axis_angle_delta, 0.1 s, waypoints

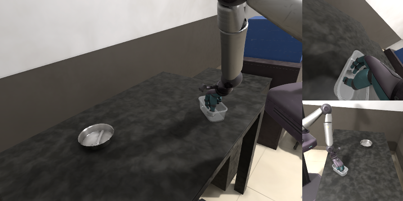R 409 239 27, -1 0 -100, 99 12 -1, 30, tips 29 26 125, 21 78 125, 4 65 125, -9 40 66, -20 39 59. Camera -364 513 537, 88 1 -48, -4 -99 -9

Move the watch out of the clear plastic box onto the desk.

position: -0.2 0.0 -1.4; rotation: 0.12 -0.81 0.57 0.3; gripper: 3.1; thumb: -0.1 0.1 -0.1; index: 0.0 0.0 0.0; middle: -0.1 0.1 0.1; ring: 0.0 0.0 0.0; little: 0.1 -0.1 0.0
